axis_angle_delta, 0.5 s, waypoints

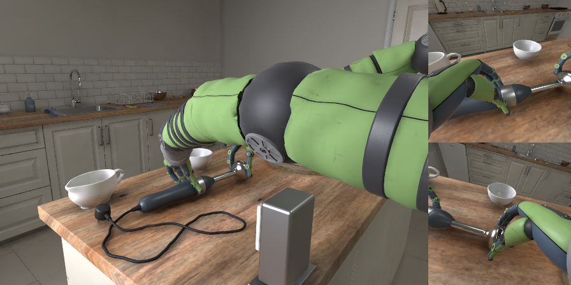R 856 -271 40, 5 31 -95, 99 -15 0, 64, tips 16 4 147, 23 83 144, 6 84 144. L 887 -67 37, -5 -49 -87, -99 10 0, 51, tips 15 -10 147, 22 -76 145, 5 -76 146. Camera 320 489 363, 64 -73 -24, -75 -66 0

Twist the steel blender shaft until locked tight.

right position: -0.1 0.0 0.0; rotation: 0.17 0.99 -0.04 10.0; gripper: 4.9; thumb: 0.4 3.8 0.0; index: -0.3 -3.4 -0.9; middle: -0.1 -2.0 -0.4
left position: 0.1 -0.1 0.1; rotation: 0.01 -0.48 -0.88 0.5; gripper: 3.5; thumb: -0.1 -3.7 0.0; index: -0.2 2.9 -0.9; middle: 0.1 1.6 -0.6
